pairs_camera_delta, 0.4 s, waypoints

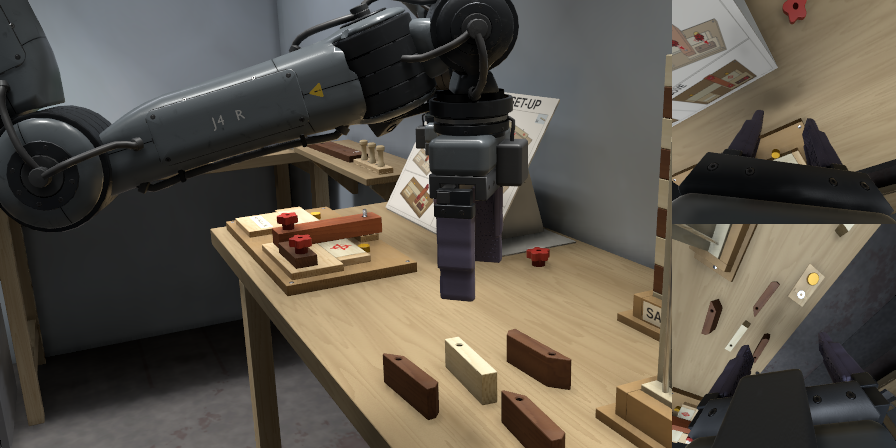R 124 38 671, 6 96 27, -41 27 -87, 94. L 186 -53 1257, 6 96 27, -30 27 -91, 56. Base. Camera 1222, -6 -96 -27

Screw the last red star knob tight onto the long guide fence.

R: position x=+0 y=+0 z=+0 | L: position x=+42 y=+5 z=-9 rotation rx=-3.0 ry=-44.0 rz=-12.6 | base forward=+0 left=+0 turn_left=+0.0
